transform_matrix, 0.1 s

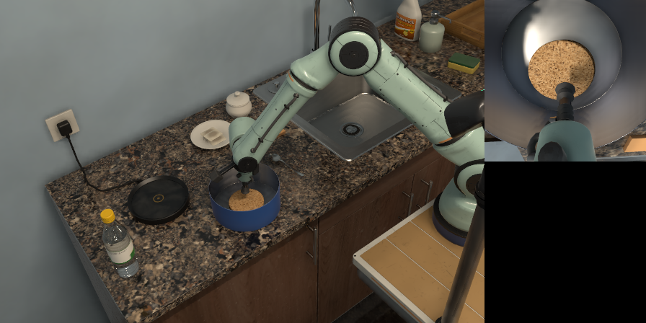R 712 307 57, 4 6 -100, 98 21 5, 40. Camera -184 829 1108, 64 -37 -67, -57 -82 -9
matrix: -0.213 0.976 0.040 0.712 0.976 0.210 0.063 0.307 0.053 0.052 -0.997 0.057; gripper: 0.040

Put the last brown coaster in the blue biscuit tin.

matrix: -0.219 0.970 0.108 0.711 0.967 0.201 0.155 0.307 0.128 0.139 -0.982 0.088
